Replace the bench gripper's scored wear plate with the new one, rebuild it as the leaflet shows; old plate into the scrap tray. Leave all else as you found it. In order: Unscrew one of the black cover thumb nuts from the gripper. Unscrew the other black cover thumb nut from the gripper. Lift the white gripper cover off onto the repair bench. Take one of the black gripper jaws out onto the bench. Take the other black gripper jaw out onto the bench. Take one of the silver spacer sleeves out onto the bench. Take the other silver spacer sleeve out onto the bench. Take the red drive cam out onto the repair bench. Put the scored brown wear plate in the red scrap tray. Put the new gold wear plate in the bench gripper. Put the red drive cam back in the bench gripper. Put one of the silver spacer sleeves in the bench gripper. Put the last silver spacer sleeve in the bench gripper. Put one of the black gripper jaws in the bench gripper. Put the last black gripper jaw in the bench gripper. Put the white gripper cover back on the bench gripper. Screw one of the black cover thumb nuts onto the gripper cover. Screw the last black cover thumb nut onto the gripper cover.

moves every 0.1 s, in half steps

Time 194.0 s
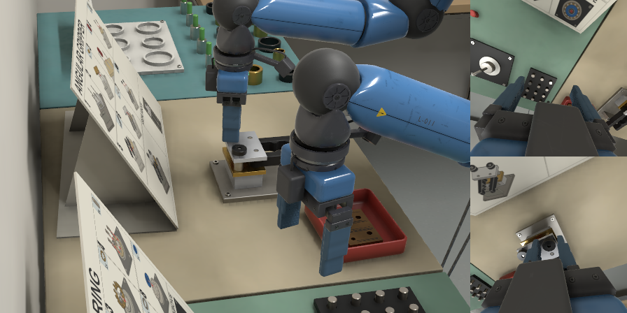C531 R504670551500600500495500600035e581617571 L528652450500600500455500589094e603617467

R500500500500390500500
R500498500500390500500
R500500500500388500500
R500500500500388500500
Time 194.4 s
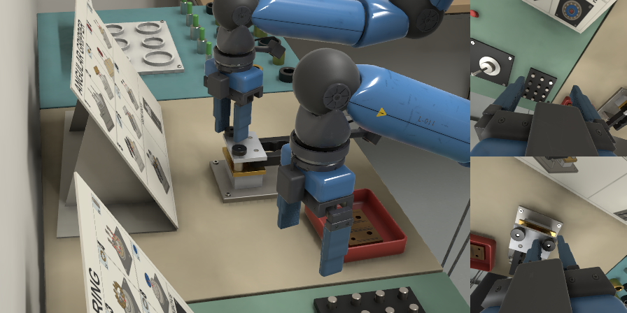C531 R504670551500600500421500562035e581617571 L528652450500600500455500589094e603617467

R500500500500390500500
R502498500500390500500
R502498500500390500500
R500500500500396500465
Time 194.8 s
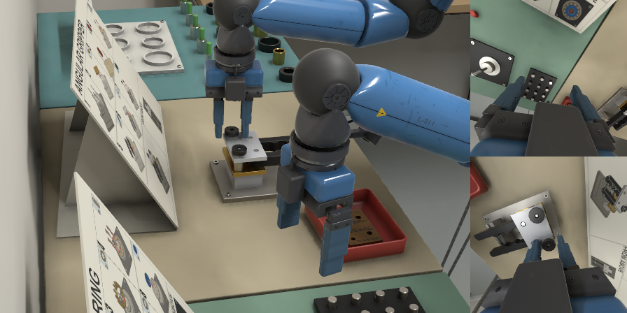C531 R504670551500600500402500482035e581617571 L528652450500600500455500589094e603617467

R500500500500436500500
R500500500500480500500
hold
hold
